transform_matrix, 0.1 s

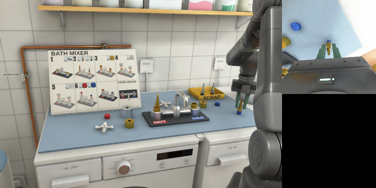R 254 -483 54, 0 0 -100, -96 -29 0, 23. Base. Camera 71 589 471, 54 -76 -36, -81 -59 3
matrix: 0.291 -0.957 -0.001 0.254 -0.957 -0.291 0.002 -0.483 -0.002 0.000 -1.000 0.054; gripper: 0.023
base: 0.000 0.000 0.000

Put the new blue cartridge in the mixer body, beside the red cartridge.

matrix: 0.291 -0.957 0.000 0.254 -0.957 -0.291 0.001 -0.483 -0.001 0.000 -1.000 0.054; gripper: 0.000
